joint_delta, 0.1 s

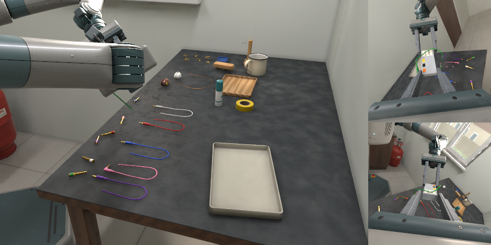R joints -33 110 23 97 -6 64 -122, 542 -352 232, 11 90 -42, 90 9 43, 56. L joints 99 13 -97 114 -137 32 -147, 546 -250 205, 29 -85 -43, -90 -8 -43, 47. Torso joints 582. Camera 460 -1113 532, 25 83 -50, 96 -29 0

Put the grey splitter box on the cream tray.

R612530426576398400602500 L499501501500498500501490
